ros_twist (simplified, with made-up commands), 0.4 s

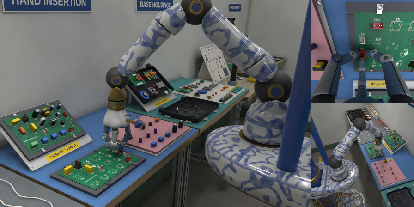R 469 272 15, 0 0 -100, 35 94 0, 15, tips 0 -15 147, 13 8 147, -13 7 147. Base. Camera -248 958 510, 60 -74 -31, -77 -64 5

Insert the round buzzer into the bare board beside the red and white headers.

twist: {linear: {x: 0.000, y: 0.000, z: 0.007}, angular: {x: 0.00, y: 0.00, z: 0.00}}
gripper: {position: 0.017}
thumb: {thumb_x: 0.000, thumb_y: 0.000, thumb_z: 0.000}
index: {index_x: -0.001, index_y: -0.003, index_z: 0.000}
middle: {middle_x: 0.000, middle_y: 0.000, middle_z: 0.000}
cmd_vel: {linear: {x: 0.000, y: 0.000}, angular: {z: 0.000}}
